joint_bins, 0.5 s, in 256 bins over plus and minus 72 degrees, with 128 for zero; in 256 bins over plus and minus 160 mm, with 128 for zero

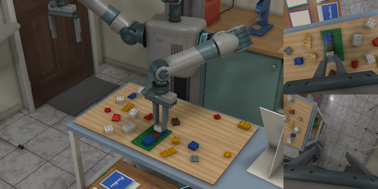R joints -5 126 31 105 -48 100 -150, 421 -432 270, 0 0 -100, 0 -100 0, 128. L joints 122 25 -122 87 -60 75 35, 659 157 55, 1 0 -100, -26 -97 0, 30. Torso joints 531. Base. Camera 1887 648 1009, -78 -36 -52, -41 91 -3

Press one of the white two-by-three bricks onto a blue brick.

128 128 128 128 128 128 128 255 127 128 128 126 128 128 127 37 128 128 128 128
